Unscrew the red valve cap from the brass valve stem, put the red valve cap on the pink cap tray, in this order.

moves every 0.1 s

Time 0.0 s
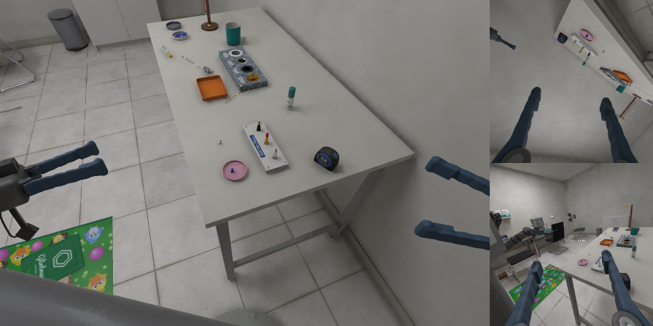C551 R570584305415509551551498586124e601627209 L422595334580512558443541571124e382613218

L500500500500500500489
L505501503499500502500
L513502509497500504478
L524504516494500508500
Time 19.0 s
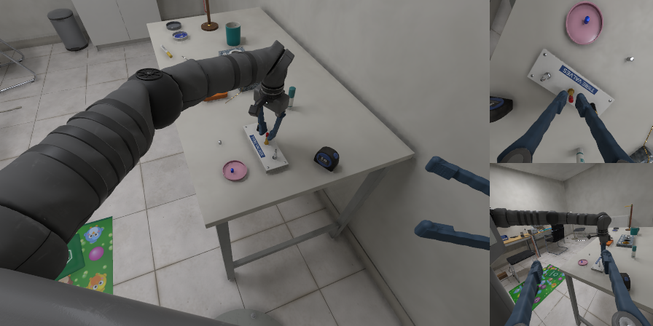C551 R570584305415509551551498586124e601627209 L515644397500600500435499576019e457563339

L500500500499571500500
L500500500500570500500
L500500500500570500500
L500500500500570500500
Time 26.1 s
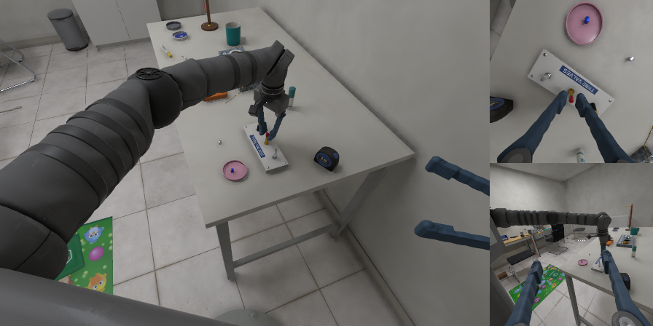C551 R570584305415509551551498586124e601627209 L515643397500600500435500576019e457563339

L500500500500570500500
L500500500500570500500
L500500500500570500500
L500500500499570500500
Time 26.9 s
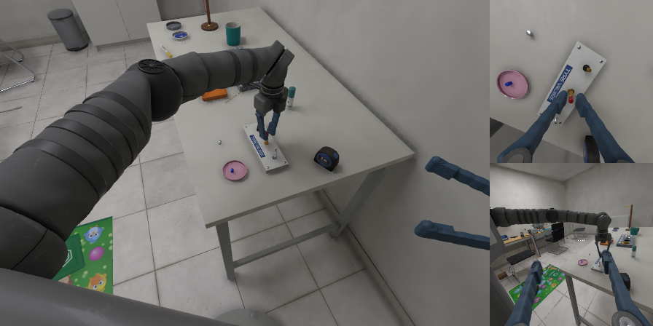C551 R570584305415509551551498586124e601627209 L515644397500600500581500559019e458560339

L500500500500529500500
hold
hold
L500500500
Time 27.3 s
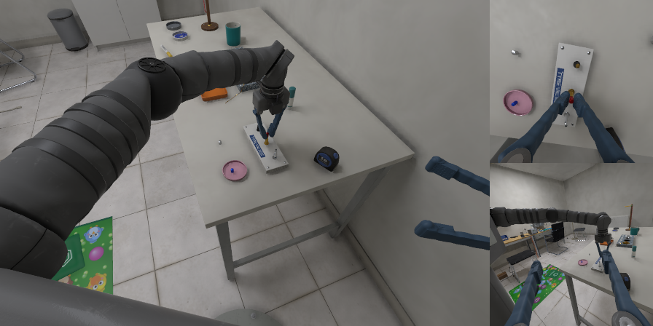C551 R570584305415509551551498586124e601627209 L516643397500600500593500536009e458559339

hold
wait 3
L500500500500477500500
L500500500500454500500
L500500500500436500500e499506499
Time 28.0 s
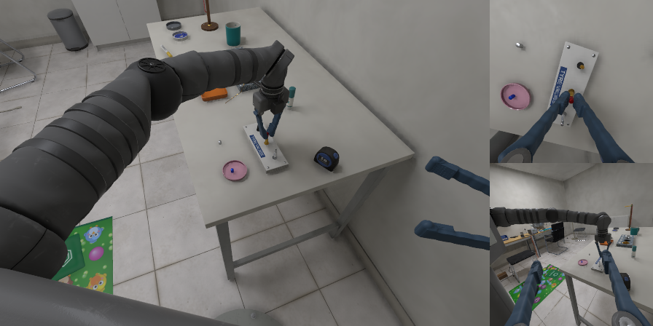C551 R570584305415509551552498586124e601627209 L515643397500600500583500556009e458559339

L500500500500431500500e499507499
L500500500500429500500
L500499500500429499500
L500499501500429500500
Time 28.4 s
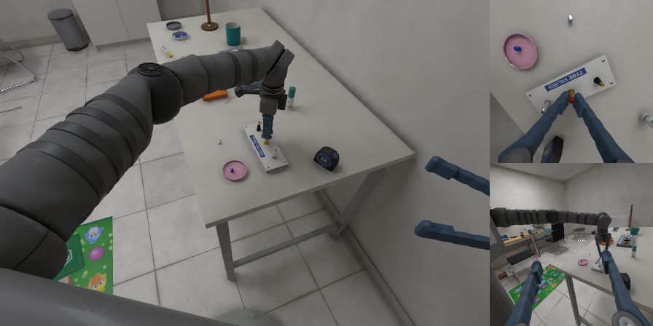C551 R570584305415509551552498586124e601627209 L515643397500600500516500599009e458561339

L500499501500429500500
L500499501500429500500
L501499501501429500500
L500499501501429500500
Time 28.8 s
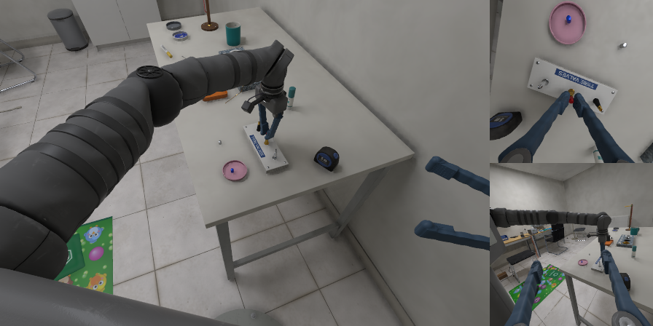C551 R570584305415509551551498586124e601627209 L515643396500600500437500578009e457563339

L500499501500429500500
L500499501500430500500
L500499501500430500500e501508498
L500499501500429501500
